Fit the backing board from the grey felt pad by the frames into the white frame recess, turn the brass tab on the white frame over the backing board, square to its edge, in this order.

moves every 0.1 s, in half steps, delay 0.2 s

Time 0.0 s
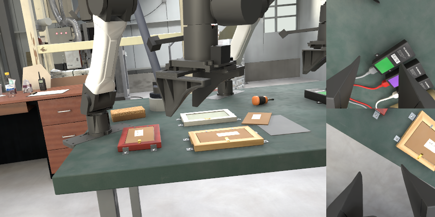C513 R510534381499600502575500566075 L620536479499600500575501566075

hold
R511500511499498498500
R526498531500496496500
R536500544502486493500
R537498552500472489500
R536496551499462485500
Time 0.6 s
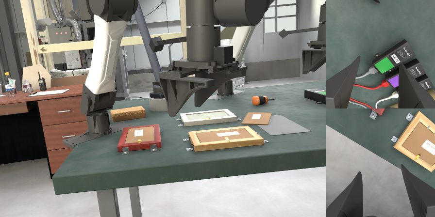C513 R512535384500600503574498567075 L620536479499600500575501566075

R535494549500458483500
R536494546500458483500
R537498548500458483500
R539500547501460485500
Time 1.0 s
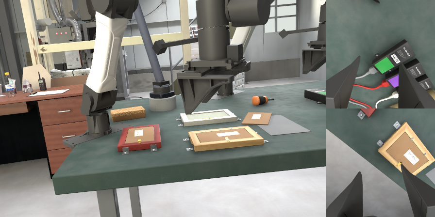C513 R518535392505600504559494580075 L620536479499600500575501566075

R538502545501460485500
R536502546501460485500
R535504549501458485500
R538504550500458483500
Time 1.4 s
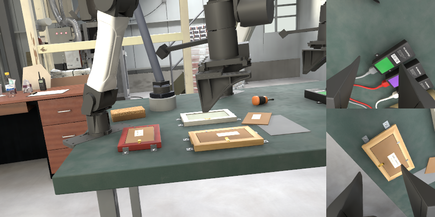C513 R526536400513599508533488594075 L620536479499600500575501566075

R538502550500458483500
R538502550503460484500
R537504548503460486500
R535510549503460486500
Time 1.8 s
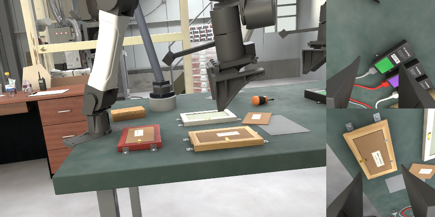C513 R533538409519597513507486599075 L620536479499600500575501566075

R534518551502458489500
R532520552503458490500
R533520549505458490500
R538518545504460488500
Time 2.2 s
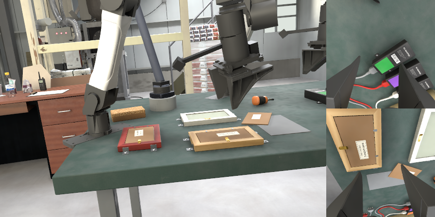C513 R539539418523595519481485597075 L620536479499600500575501566075

R543514541503460484500
R547510545503458484500
R545512547503458484500
R546512549501458485500
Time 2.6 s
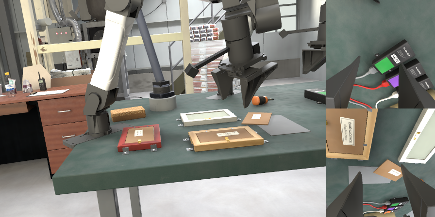C513 R546541425526593527456487589075 L620536479499600500575501566075

R545512547501460485500
R547512546503460484500
R546514549503458486500
R544516550503458486500
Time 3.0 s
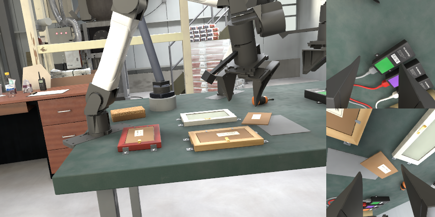C513 R553543434526590534434491575075 L620536479499600500575501566075

R540518551503458486500
R536518546503460486500
R535520542501462487500
R536524538500472489500
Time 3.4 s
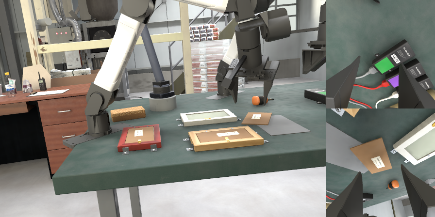C513 R559545441524588541419496558075 L620536479499600500575501566075

R534530534499488496500
R527526526
R518516515
hold
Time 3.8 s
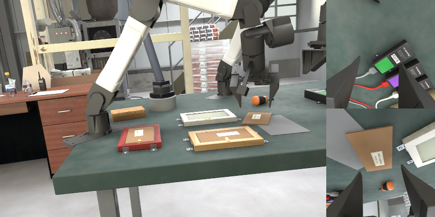C513 R565550448522587545410500543075 L620536479499600500575501566075

hold
R508508504
R506520504504504500500
R507532506509510501500
R503538509510512503500
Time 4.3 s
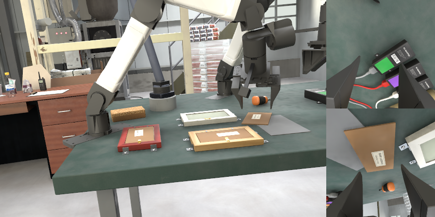C513 R565551449522587545410500543075 L620536479499600500575501566075

R498538507508510504500
R497534503
R494532502
R496528501503502503500
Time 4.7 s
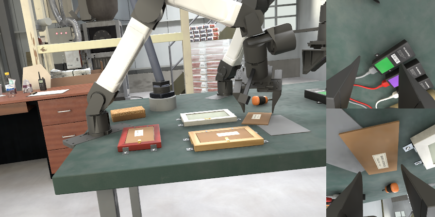C513 R567554449526585547413500548075 L620536479499600500575501566075

R496526500
hold
hold
R494522500501502504488
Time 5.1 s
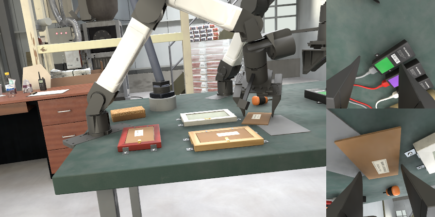C513 R567557450526584547413499549075 L620536479499600500575501566075

hold
hold
hold
R491516499502502506493
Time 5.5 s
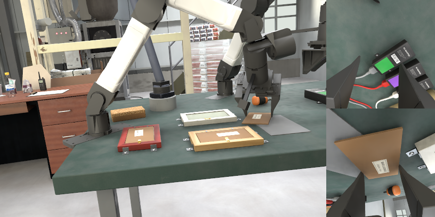C513 R568557450527584547413500549067 L620536479499600500575501566075

R493490503499504503504
R494460507498508501500
R486446503496522500500
R481440505496532495500
R476442509497536493500
R471448509497538493500
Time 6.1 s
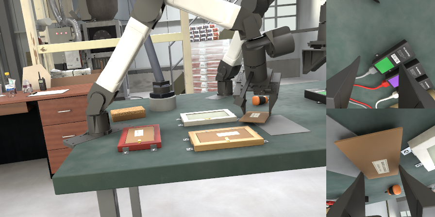C513 R566554450527585545416498555067 L620536479499600500575501566075

R467460508496538495500
R460470507497540497500
R458480507497540497500
R456482508497540497500
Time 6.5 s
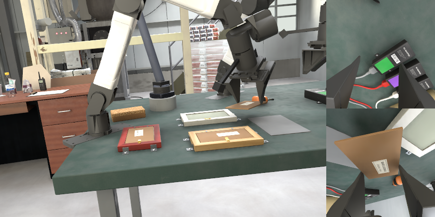C513 R561546451539585534432502573067 L620536479499600500575501566075

R456484508498538494500
R456484508498538494500
R456490508498540494500
R456496508499540496500
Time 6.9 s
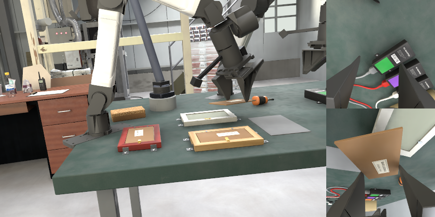C513 R553544452546586522453503588067 L620536479499600500575501566075

R453500507499540496500
R455504506497538497500
R460508508497538497500
R467514508499534496500
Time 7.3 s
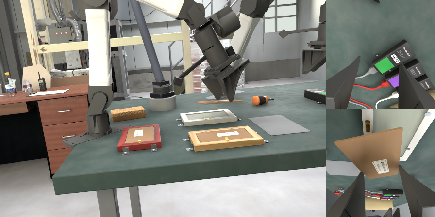C513 R544543453550586508477504597067 L620536479499600500575501566075

R474518505499526496500
R482520503499516496500
R492512501
R498504501500504496500
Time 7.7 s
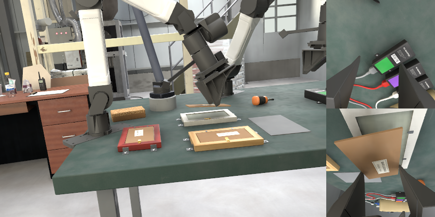C513 R537547454550586495499506600067 L620536479499600500575501566075

hold
hold
R501506502499500498500
R501516504
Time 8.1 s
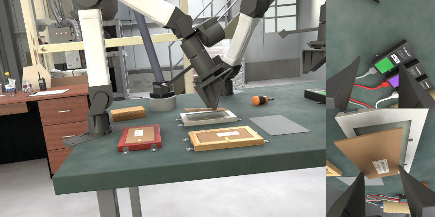C513 R536549454551586493502506600067 L620536479499600500575501566075

R502518506497500499500
R502518506
R502522506498500501500
R503522503
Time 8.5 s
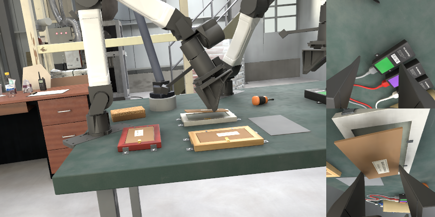C513 R536550454552585493502506600067 L620536479499600500575501566075

R513512501499500498500
R523502500
R520506501499500496500
R517510504
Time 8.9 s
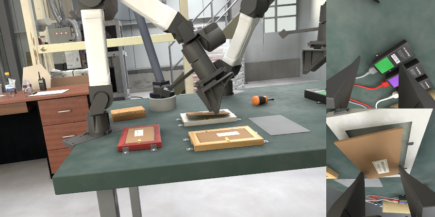C513 R538552455552585493502507600067 L620536479499600500575501566075

R515502507501500487500
R515496511503502480500
R511496519508500482500
R507500525512498487500
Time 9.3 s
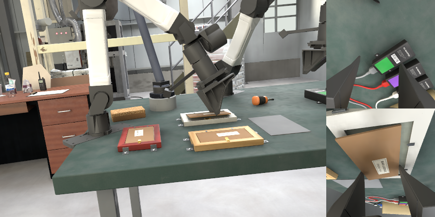C513 R538553455552585493502507600067 L620536479499600500575501566075

R502502523514500493500
R498504518514500497500
R497504514511500500500
R497504510
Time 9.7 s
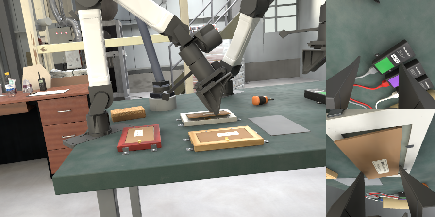C513 R537553456557582495503505600067 L620536479499600500575501566075

hold
hold
R499504503511498500500
R497504499513496500510
R497504499511496500504
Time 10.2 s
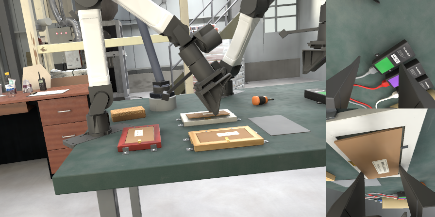C513 R537553457556582497503502600067 L620536479499600500575501566075

R496504501506498500500
hold
R497502503
R501496502507500502500
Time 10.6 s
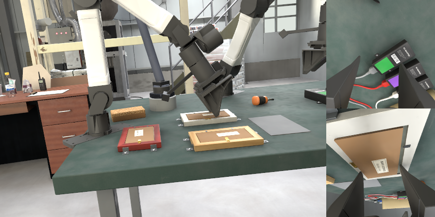C513 R537553456556583501502498600071 L620536479499600500575501566075

R505490502511500502500
R506484504516502503500
R507480508517502500500
R507486512
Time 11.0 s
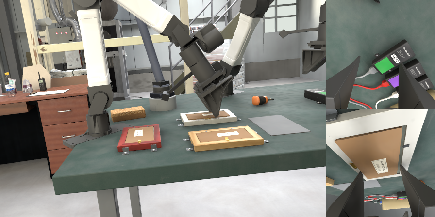C513 R537553456555583504502494600071 L620536479499600500575501566075

R506494517
R504498518502502499500
R505500519
R503502520501500502500
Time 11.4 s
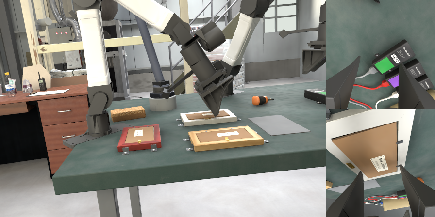C513 R537552458555583508503488599071 L620536479499600500575501566075

R504500518
R505500513
hold
hold
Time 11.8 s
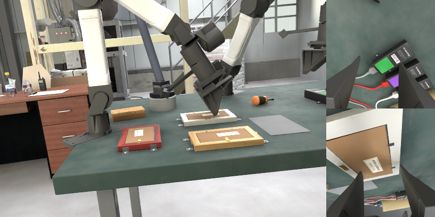C513 R537552460554584508503488599071 L620536479499600500575501566075

hold
R504480492497502499500
R499466481494502502460
R493468477495500515460
R488480474495498527460
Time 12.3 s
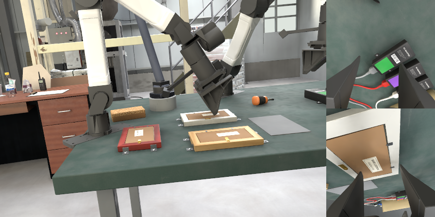C513 R537551460554584507504489599071 L620536479499600500575501566075

R488490468494498536500
R487500464493500539460
R484506457489500538474
R481508454489500538500
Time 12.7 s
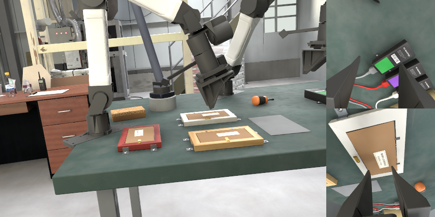C513 R535548455538592505504493600031 L620536479499600500575501566075

R484508457488500537500
R488508462491500533500
R491510471493500526500
R493510477496502517500
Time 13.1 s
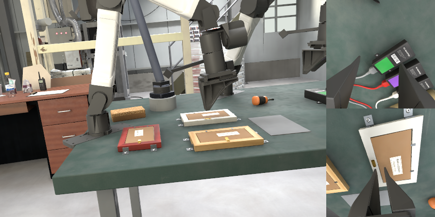C513 R531550449518598500504500600015 L620536479499600500575501566075

R496508484
hold
hold
hold
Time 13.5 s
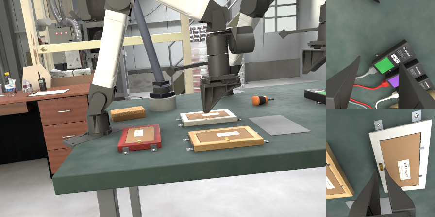C513 R530551445506600497505503600015 L620536479499600500575501566075

R497514499501498504500
R492524501504498505500
R490528502
R489526500503500503500
R492522496
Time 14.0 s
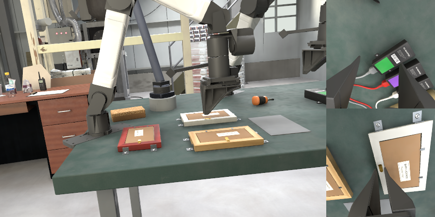C513 R530553445506600498504501600015 L620536479499600500575501566075

R494522496
R495520498
R495520498
hold
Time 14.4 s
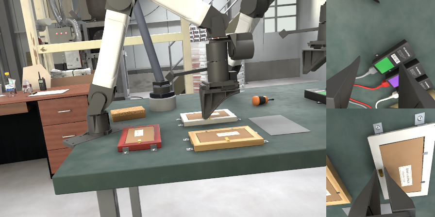C513 R529555445506600499504501600015 L620536479499600500575501566075

R495516498501500504485
hold
hold
R499516498501498502500
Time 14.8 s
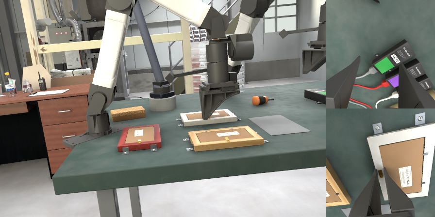C513 R528556446505600500504500600007 L620536479499600500575501566075

hold
hold
R498506501502514499500
R497500503503528497500
R498500505503540497500
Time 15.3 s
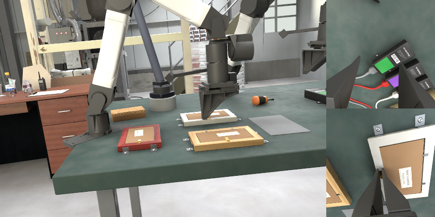C513 R528556445505600500505500600006 L620536479499600500575501566075

R500500506503544497500
R500500506506546498500
R500500506506544498500
R502500506506544500500
